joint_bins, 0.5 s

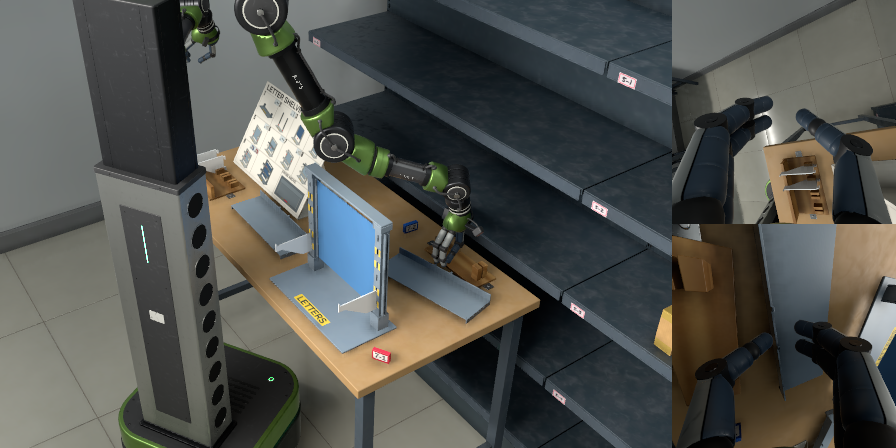R joints 63 19 53 15 -60 129, 279 -638 73, -36 11 -93, -88 28 38, 23, tips 0 -21 145, 12 19 147, -12 19 147. L joints 13 24 85 8 -82 106, 658 403 319, 10 53 -84, 61 -70 -37, 25, tips 0 22 146, 12 -20 146, -12 -20 146. Torso joints 797. Base. Camera -1451 -1155 1421, 74 36 -57, 44 -90 0

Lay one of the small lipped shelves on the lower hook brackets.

128 133 111 130 139 125 47 128 128 128 128 128 128 128 128 128 128 128 128 128 128 128 50 128 128 128 128 128 128 128 128 128 128 128 128 128
